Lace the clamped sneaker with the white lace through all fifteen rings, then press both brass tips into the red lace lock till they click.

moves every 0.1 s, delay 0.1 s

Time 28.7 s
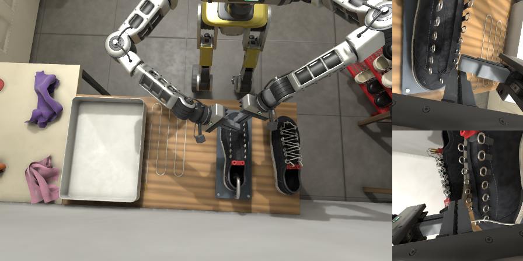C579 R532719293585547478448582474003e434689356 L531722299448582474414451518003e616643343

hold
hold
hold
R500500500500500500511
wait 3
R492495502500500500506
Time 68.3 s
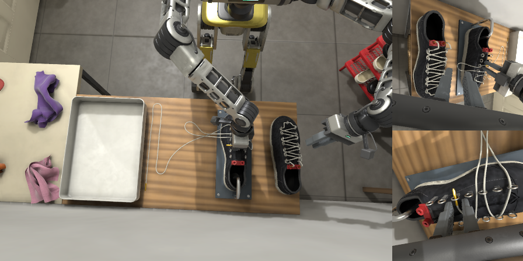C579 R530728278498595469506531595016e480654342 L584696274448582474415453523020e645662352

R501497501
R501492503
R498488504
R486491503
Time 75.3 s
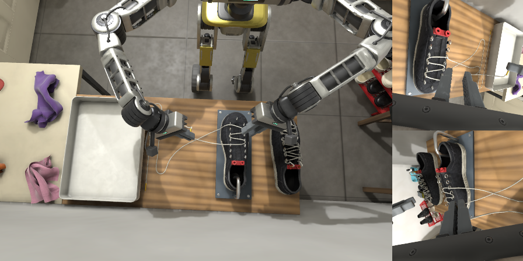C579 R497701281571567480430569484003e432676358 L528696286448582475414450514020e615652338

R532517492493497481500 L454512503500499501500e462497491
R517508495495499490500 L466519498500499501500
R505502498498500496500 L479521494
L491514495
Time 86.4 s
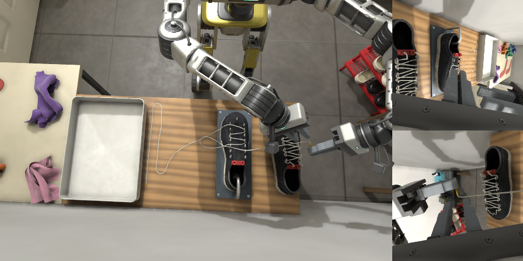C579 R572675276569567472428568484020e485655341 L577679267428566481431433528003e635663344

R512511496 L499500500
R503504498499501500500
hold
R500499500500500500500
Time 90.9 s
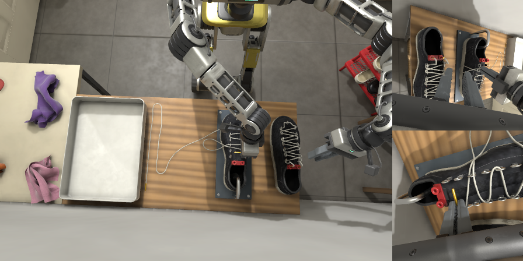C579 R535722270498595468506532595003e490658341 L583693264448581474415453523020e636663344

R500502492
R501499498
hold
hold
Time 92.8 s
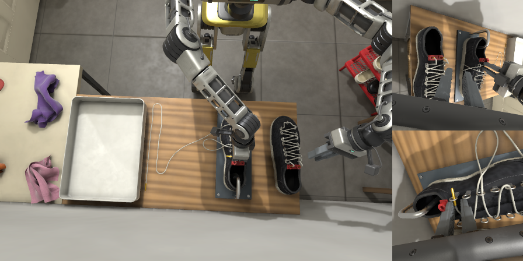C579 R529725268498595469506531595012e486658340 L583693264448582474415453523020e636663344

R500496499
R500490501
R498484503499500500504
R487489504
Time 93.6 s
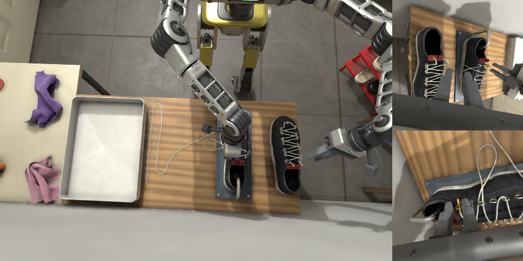C579 R522720270498595468506532595016e479653342 L583693264448582474415453523020e636663344

hold
hold
hold
R500501500
hold
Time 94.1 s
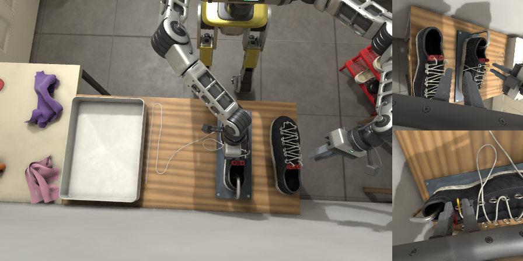C579 R522720270498595468506532595016e479654342 L583693264448582474415453523020e636663344

hold
hold
R498506499
R497511497
R498513496
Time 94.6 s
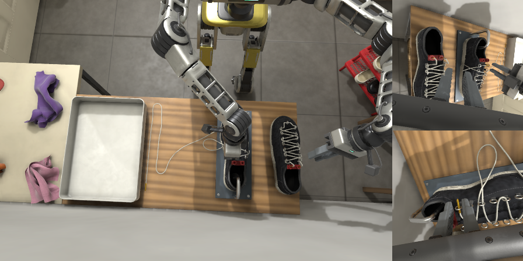C579 R521722269498595468506532595016e478655342 L583693264448582474415453523020e636663344

R500511496
R500507498
hold
hold
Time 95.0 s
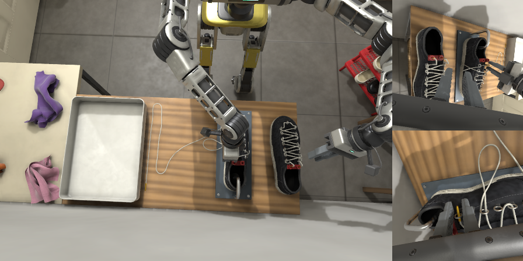C579 R521726268498595468506532595016e479657341 L583693264448582474415453523020e636663344

R500500500500500500484
hold
hold
hold
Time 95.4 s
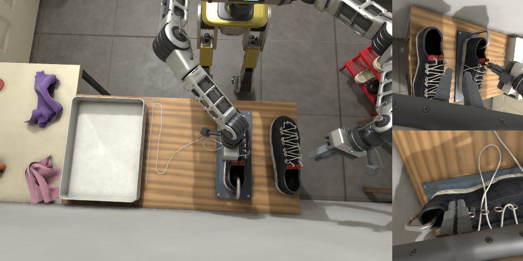C579 R521726268498595468506532595003e479657341 L583693264448582474415453523020e636663344

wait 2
R490498500
R480494500
R472485500499500500500
R469476502498499503500
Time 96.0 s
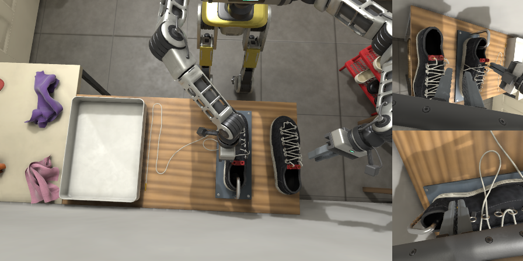C579 R515724268498595468506532595003e473654342 L583693264448582474415453523020e636663344

R465463506493497514500
R463452509487494526500e488464521
R461444511483492532500e487468521
R460441511482492534500e484473522
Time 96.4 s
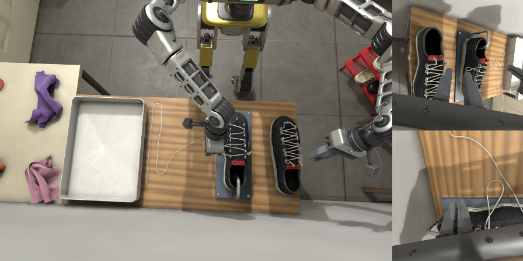C579 R500706272476586454489544589003e466641351 L583693264448581474415453523020e636663344

R459440511481492535500e480481520
R460440511482492533500e475487520
R459442511487496523500e470490523 Le500496501
R456445511492500512500e468489527
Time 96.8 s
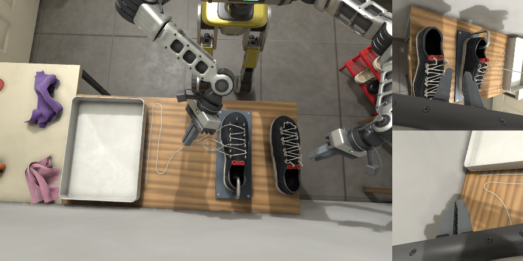C579 R482680277448552432455551573003e455634361 L583693264448582474415453523020e636662345

R454448511495502505500e468489531
R453449511497503501500e471492532
R453450511497503500500
R454450511497503500500e473504524
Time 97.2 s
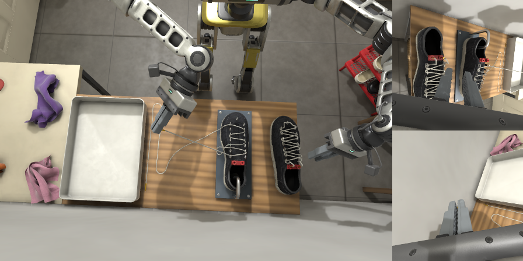C579 R462657283443543430453553571003e442630375 L583693264448582474415453523020e636662345

R454450511497503501500e477506520
R455451511497503501500e483502520
R462458509e487504513
R469466508498502500500e490506506
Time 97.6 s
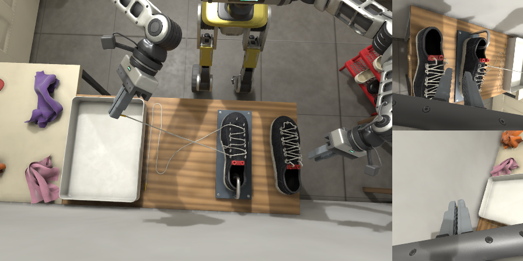C579 R442635288440540430456556570003e434633383 L583693264448582474415453523020e636662345

R473472506
R476474505
R479476505
R484482503
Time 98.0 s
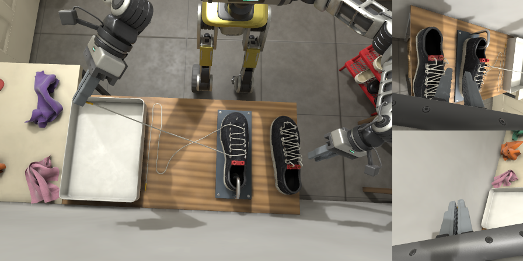C579 R431623291440539431457557570003e432633385 L583693264448582474415453523020e636662345

R501501494500499500500
R520521485499498500500
R535537477499498500500
R544546472500497500500
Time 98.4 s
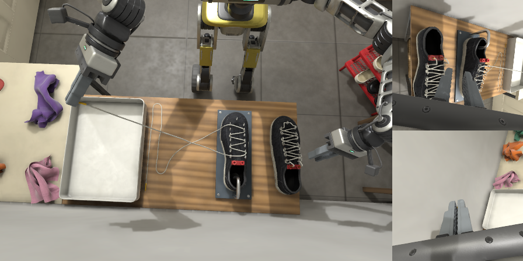C579 R434627287441539429455557569003e433634381 L583693264448582474415453523020e636662345

R546548471500496500500e516503476
R544547472500496499500e519503475
R543546473501496499500e520506472
R544546472501496499500e523508470
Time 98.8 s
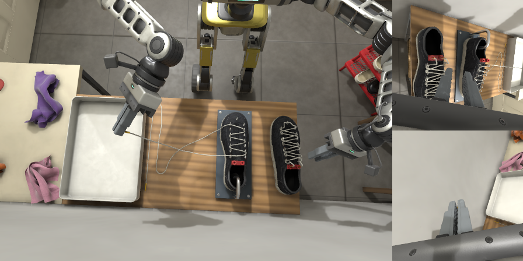C579 R453647274445540427452557567003e441636369 L583693264448582474415453523020e635662345

R544547472500496499500e526511469
R544546472500496499500e528514470
R543546473500496499500e530517470
R541548474500496499500e531521471
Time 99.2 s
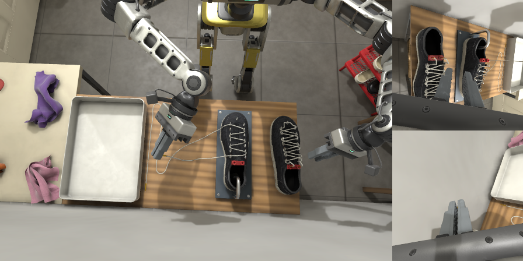C579 R472668261450541424449557564003e454642355 L583693264448582474415453523020e636662345

R536553478501498495500e527525475
R529558483503500488500e521529478
R520562489506504480500e511532483
R513565494508507473500e502534487
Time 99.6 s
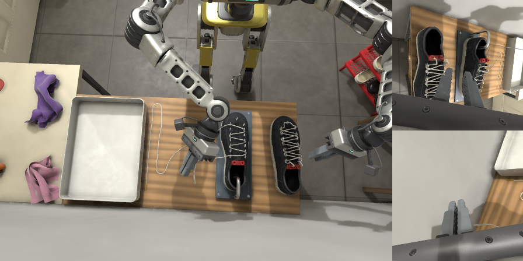C579 R487693251456549425456562565003e463655344 L583693264448582474415453523020e636662345

R509567498509508470500e494536491
R507567499509508470500e493535493
R507567500509508470500
R506565502509509471500
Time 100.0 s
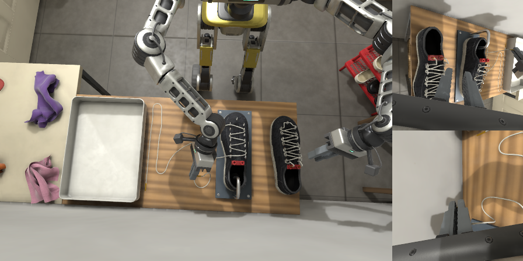C579 R491722250476573437495564576003e461671341 L583693264448582474415453523020e636662345

R499556510512513475500
R491543520517516480500
R482528530521519486500
R475517537524520490500
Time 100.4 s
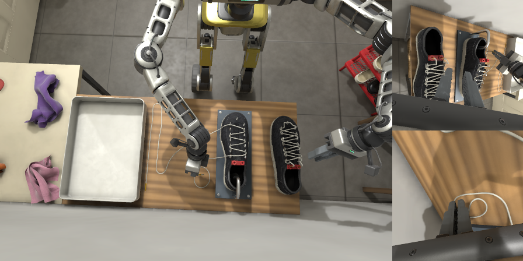C579 R489745256493590457533543584003e457682342 L583693264448582474415453523020e636662345

R473512540526520492500
R474510539525519493500
R478508531519515496500
R482507523511509498500
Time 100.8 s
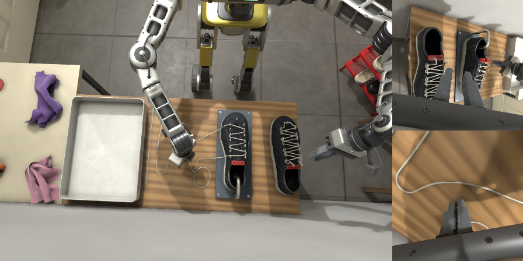C579 R478750273499600493561507579003e453684344 L583693264448582474415453523020e636662345

R484506516505504499500
R487505512502501500513
R492503507
hold
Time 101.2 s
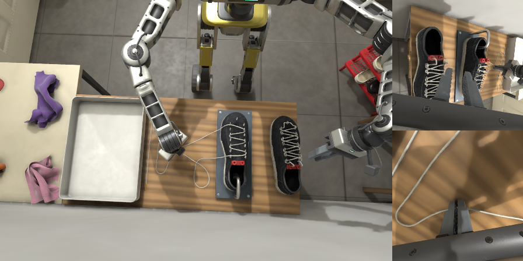C579 R473752280500600500565500576016e447684347 L583693264448582474415453523020e636662345

hold
hold
hold
hold
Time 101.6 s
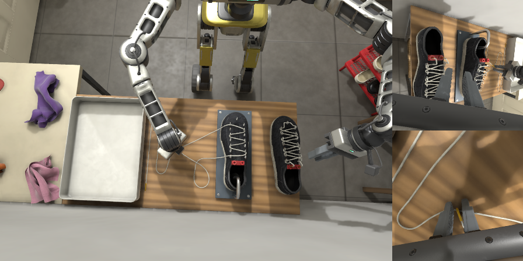C579 R472752280500600500565500576016e447684347 L583693264448582474415453523020e636662345

hold
hold
hold
hold
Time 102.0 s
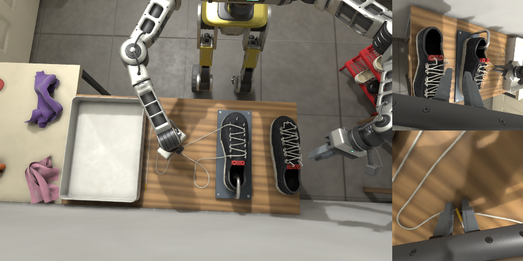C579 R472752280500600500565500576016e447684347 L583693264448582474415453523020e636662345

hold
R498485499
R498469499500498500497
R498470498500490500500
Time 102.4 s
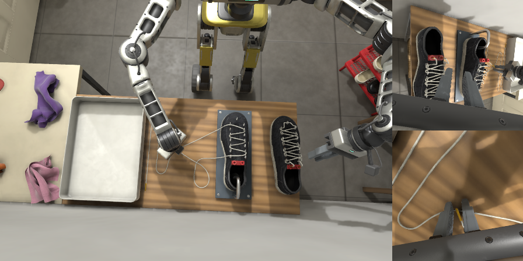C579 R472748280500600500565500576016e446681347 L583693264448582474415453523020e635662345

R496481498500480500500
R496489499500467500500
R496492501500456500500
R495495501500452500500
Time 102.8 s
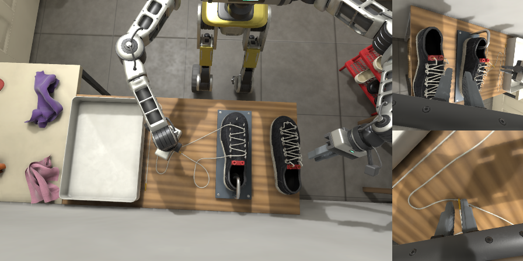C579 R470740280500600500532500595013e445679348 L583693264448582474415453523020e636662345

R493496501500452500500
R491497501500451501500
R490496500500451501500
R488497499500451500500
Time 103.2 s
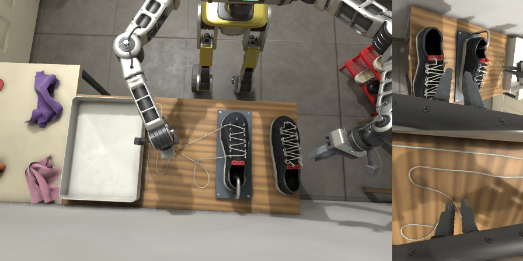C579 R467738281500600500459500591013e443678349 L583693264448582474415453523020e636662345

R487498499500451500500
R486500499500452500500e496497503
R486501499500454500500
R485502497500463500500
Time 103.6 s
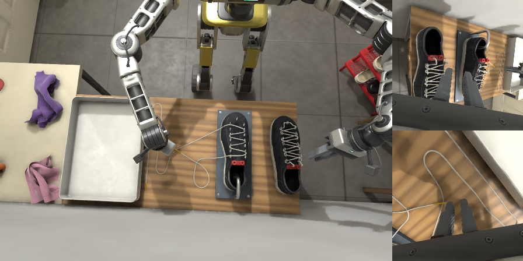C579 R461737280500600500409500540013e442678350 L583693264448582474415453523020e636662345

R483506496500474500500
R480512497500486500500
R479516499
R487511500
